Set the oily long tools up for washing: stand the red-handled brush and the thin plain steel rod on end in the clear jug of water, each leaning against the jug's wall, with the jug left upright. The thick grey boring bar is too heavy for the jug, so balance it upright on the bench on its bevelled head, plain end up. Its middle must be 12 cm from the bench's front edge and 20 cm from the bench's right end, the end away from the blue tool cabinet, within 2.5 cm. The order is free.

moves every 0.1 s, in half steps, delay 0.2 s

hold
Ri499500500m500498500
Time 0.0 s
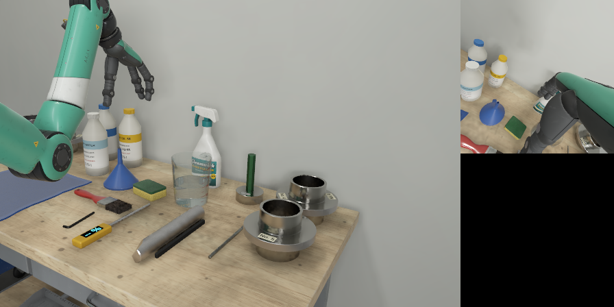C518 R431547516500600500550500587119t521486652i530630654m506630655

Ri497500500m500476498
Ri494500500m501446482
Ri493500499m502433454
Rm502451448
Rm502479463
hold
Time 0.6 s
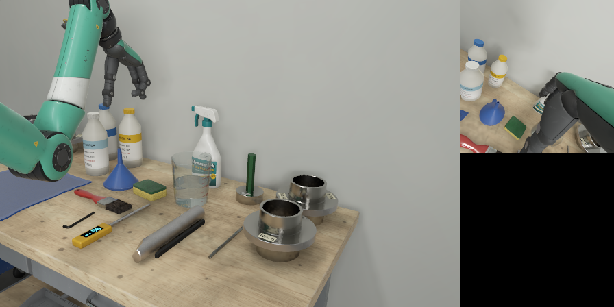C518 R431547516500600500550500587090t521486652i523627654m507565623

Rm501498492
Ri499499500m500499494
R497506500504500499500t500506501i499494500
R492516499510500497500t500511501i500489500
R485526496518502497500t500513501i500492499
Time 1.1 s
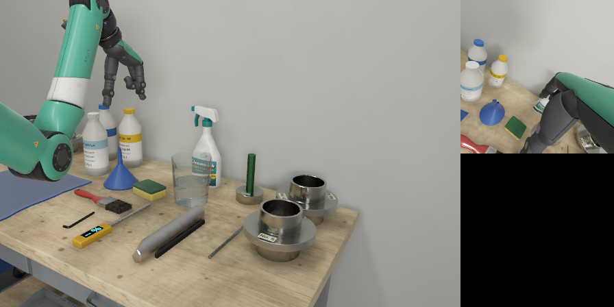C518 R431547516500600501550499587079t521488652i521621655m508554594

R482536496524502495500t500513500i500495498
R476548495531502494500t500512500i500494499
R468562494535502493500t500512500i500489496
R458576494534504495500t500511495i501487490
R452590496529504495500t501511488i502487484
